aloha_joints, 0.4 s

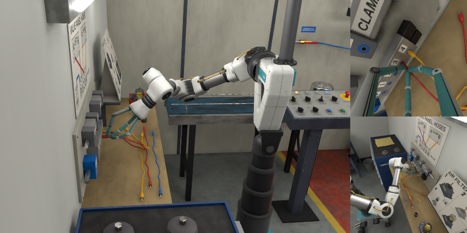R joints 56 23 -52 106 -155 89 48, 662 18 993, 70 11 -70, -69 -10 -71, 7, tips 0 -18 200, 5 2 196, -6 1 196. Torso joints 390. Base. Camera 427 1265 1656, -2 -91 -41, -100 0 4
[0.969, 0.402, -0.904, 1.858, -2.708, 1.547, 0.832, 0.04, 0.000, -0.018, 0.200, 0.005, 0.002, 0.196, -0.006, 0.001, 0.196, 0.390, 0.000, 0.000, 0.000]

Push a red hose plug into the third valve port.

[0.964, 0.407, -0.905, 1.874, -2.712, 1.552, 0.839, 0.09, 0.000, -0.018, 0.199, -0.013, -0.003, 0.188, 0.010, -0.003, 0.189, 0.390, 0.000, 0.000, 0.000]
